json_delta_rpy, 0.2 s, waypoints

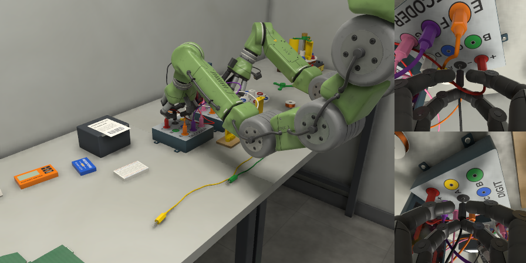R 634 -206 88, 32 42 -85, -85 53 -6, 12, tips 18 -14 131, 18 14 130, -18 7 144, -18 -6 144. L 680 10 88, 44 -30 -84, 52 85 -3, 12, tips 18 14 131, 18 -14 130, -18 -6 143, -18 5 144. Base. Camera -45 869 560, 54 -72 -43, -80 -60 0

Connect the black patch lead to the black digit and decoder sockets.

{"right": {"position": {"x": -0.5, "y": 0.1, "z": -4.3}, "thumb": {"thumb_x": 0.0, "thumb_y": 0.0, "thumb_z": -0.9}, "index": {"index_x": 0.0, "index_y": 0.2, "index_z": 0.1}, "middle": {"middle_x": 0.0, "middle_y": -11.1, "middle_z": -5.7}, "ring": {"ring_x": 0.0, "ring_y": 9.8, "ring_z": -4.7}}, "left": {"position": {"x": -1.3, "y": 0.2, "z": -6.9}, "rotation": {"roll": 0.0, "pitch": 0.1, "yaw": 0.0}, "thumb": {"thumb_x": 0.0, "thumb_y": 0.5, "thumb_z": -0.7}, "index": {"index_x": 0.0, "index_y": -0.2, "index_z": 0.1}, "middle": {"middle_x": 0.0, "middle_y": 6.3, "middle_z": -2.4}, "ring": {"ring_x": 0.0, "ring_y": -11.0, "ring_z": -5.8}}, "base": {"forward": -0.1, "left": 0.0, "turn_left": 0.0}}
